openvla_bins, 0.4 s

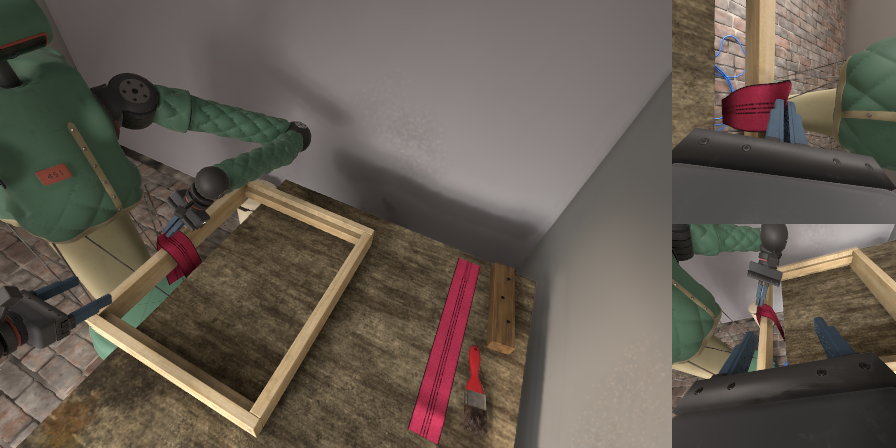R -491 134 684, 36 -31 88, 90 35 -25, 80. L -475 20 986, -71 62 34, -66 -75 0, 4. Camera 890, 7 -68 -73

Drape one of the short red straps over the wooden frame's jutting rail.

128 128 128 128 128 128 186 127 131 132 128 128 128 14
